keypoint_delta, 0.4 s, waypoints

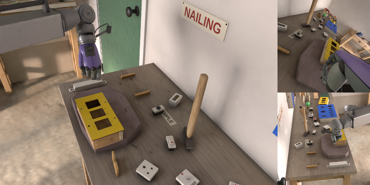R -143 491 705, -2 99 10, 28 10 -95, 0, tips 16 42 102, 20 52 102, 7 33 76, -8 29 69, -17 30 61. Base. Camera 601, 2 62 79, 100 -3 0

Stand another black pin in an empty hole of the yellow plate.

R497491503490501493506501491t502504498i501497498m500500500r500500499l501500501 B500500500
